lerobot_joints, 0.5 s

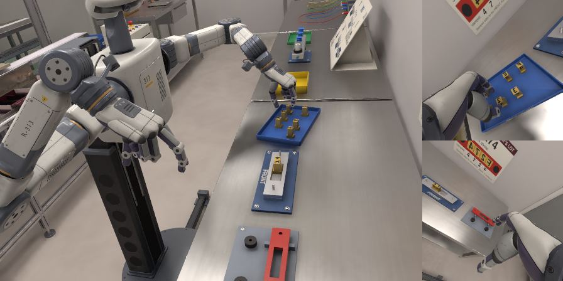R joints -48 78 98 122 96 -101 21, 335 -454 256, 0 0 -100, 100 0 0, 96, tips 15 -12 123, 24 105 124, 6 106 125, -10 40 66, -21 39 60. L joints 90 58 -88 125 60 -69 58, 510 178 64, 0 0 -100, -97 24 0, 21, tips 15 -21 124, 15 -72 125, 7 -43 74, -10 -40 66, -22 -39 60. Torso joints 652. Base. Camera 639 -942 612, -30 81 -51, 95 27 -14
{"right_j1.pos": -48.1, "right_j2.pos": 77.9, "right_j3.pos": 97.9, "right_j4.pos": 122.4, "right_j5.pos": 96.0, "right_j6.pos": -101.2, "right_j7.pos": 20.9, "right_grip.pos": 100, "right_thumb_x.pos": 15.1, "right_thumb_y.pos": -12.3, "right_thumb_z.pos": 123.0, "right_index_x.pos": 23.9, "right_index_y.pos": 105.4, "right_index_z.pos": 124.4, "right_middle_x.pos": 6.1, "right_middle_y.pos": 106.3, "right_middle_z.pos": 125.3, "right_ring_x.pos": -10.1, "right_ring_y.pos": 40.2, "right_ring_z.pos": 66.4, "right_little_x.pos": -21.2, "right_little_y.pos": 38.8, "right_little_z.pos": 59.6, "left_j1.pos": 89.8, "left_j2.pos": 58.2, "left_j3.pos": -88.5, "left_j4.pos": 124.7, "left_j5.pos": 60.1, "left_j6.pos": -69.5, "left_j7.pos": 57.9, "left_grip.pos": 22, "left_thumb_x.pos": 15.1, "left_thumb_y.pos": -21.5, "left_thumb_z.pos": 124.0, "left_index_x.pos": 15.2, "left_index_y.pos": -72.5, "left_index_z.pos": 125.2, "left_middle_x.pos": 6.7, "left_middle_y.pos": -43.4, "left_middle_z.pos": 73.6, "left_ring_x.pos": -10.0, "left_ring_y.pos": -40.0, "left_ring_z.pos": 66.2, "left_little_x.pos": -21.6, "left_little_y.pos": -38.9, "left_little_z.pos": 59.7, "t1.pos": 651.7, "forward.pos": 0.0, "left.pos": 0.0, "turn_left.pos": 0.0}

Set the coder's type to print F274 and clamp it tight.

{"right_j1.pos": -48.1, "right_j2.pos": 78.0, "right_j3.pos": 97.9, "right_j4.pos": 122.4, "right_j5.pos": 96.0, "right_j6.pos": -101.3, "right_j7.pos": 20.9, "right_grip.pos": 100, "right_thumb_x.pos": 14.9, "right_thumb_y.pos": -12.0, "right_thumb_z.pos": 123.1, "right_index_x.pos": 24.0, "right_index_y.pos": 105.4, "right_index_z.pos": 124.3, "right_middle_x.pos": 6.0, "right_middle_y.pos": 106.3, "right_middle_z.pos": 125.3, "right_ring_x.pos": -10.2, "right_ring_y.pos": 40.3, "right_ring_z.pos": 66.1, "right_little_x.pos": -20.9, "right_little_y.pos": 38.8, "right_little_z.pos": 59.6, "left_j1.pos": 88.1, "left_j2.pos": 58.4, "left_j3.pos": -89.1, "left_j4.pos": 124.7, "left_j5.pos": 58.2, "left_j6.pos": -68.2, "left_j7.pos": 57.9, "left_grip.pos": 16, "left_thumb_x.pos": 15.1, "left_thumb_y.pos": -25.5, "left_thumb_z.pos": 124.0, "left_index_x.pos": 15.2, "left_index_y.pos": -68.5, "left_index_z.pos": 125.2, "left_middle_x.pos": 6.7, "left_middle_y.pos": -43.5, "left_middle_z.pos": 73.7, "left_ring_x.pos": -10.0, "left_ring_y.pos": -39.9, "left_ring_z.pos": 65.6, "left_little_x.pos": -21.3, "left_little_y.pos": -38.8, "left_little_z.pos": 59.7, "t1.pos": 651.6, "forward.pos": 0.0, "left.pos": 0.1, "turn_left.pos": 0.0}
